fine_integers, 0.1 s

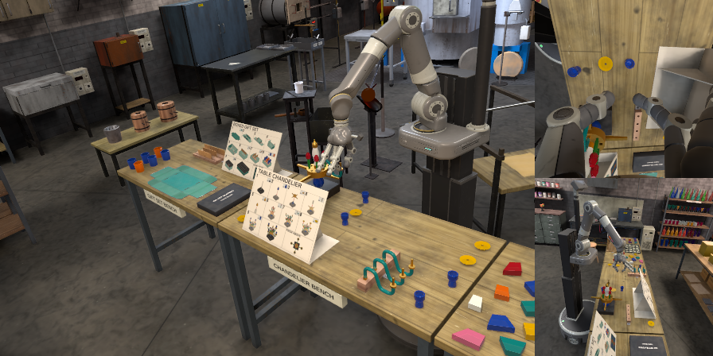R 479 -89 1135, 7 5 -100, 98 19 8, 28, tips 0 -27 176, 30 124 157, 0 25 178, -30 123 158. Base. Camera 1508 1206 1958, -40 -79 -46, -85 51 -14
47882,-8899,113470,19819,24019,1247,2782,0,-2659,17576,3034,12430,15730,0,2453,17764,-3034,12315,15845,0,0,0

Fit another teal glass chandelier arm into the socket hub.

49496,-3756,113869,19770,24056,1249,2823,0,-2641,17563,3034,12533,15695,0,2389,17754,-3034,12503,15720,0,-1,1
